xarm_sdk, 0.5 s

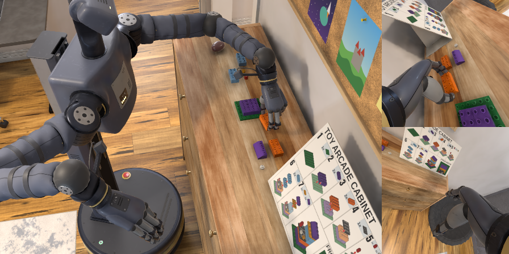R 338 -510 276, 0 0 -100, 100 0 0, 96, tips 15 -12 123, 21 106 124, 4 106 125, -13 107 122, -28 104 102. L 611 76 51, 0 0 -100, -51 86 0, 58, tips 15 -10 124, 24 -84 125, 6 -84 125, -9 -40 59, -21 -39 54. Base. Camera 606 -930 1187, -17 62 -77, 97 22 -4
right.set_servo_cartesian([337.5, -509.8, 276.4, -179.9, 0.0, 90.0])
right.set_gripper_position(850)
right.move_thumb(14.9, -12.0, 123.1)
right.move_index(21.1, 105.6, 124.2)
right.move_middle(3.9, 106.3, 125.3)
right.move_ring(-12.6, 106.7, 121.6)
right.move_little(-28.2, 104.4, 102.2)
left.set_servo_cartesian([611.0, 76.2, 51.1, 179.8, 0.0, -149.4])
left.set_gripper_position(518)
left.move_thumb(14.9, -10.4, 124.3)
left.move_index(23.5, -83.7, 125.2)
left.move_middle(6.1, -84.0, 125.0)
left.move_ring(-9.5, -39.8, 58.8)
left.move_little(-21.0, -39.4, 53.5)
base.move(0.0, 0.0, 0.0)

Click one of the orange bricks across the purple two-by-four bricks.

right.set_servo_cartesian([337.0, -509.2, 276.8, -180.0, 0.0, 90.0])
left.set_servo_cartesian([580.5, 106.0, 74.2, 179.9, 0.2, -111.4])
left.set_gripper_position(385)
left.move_thumb(15.9, -28.6, 122.2)
left.move_index(22.7, -73.5, 124.3)
left.move_middle(6.0, -75.7, 123.9)
left.move_ring(-10.4, -41.5, 56.5)
left.move_little(-20.9, -40.4, 51.8)
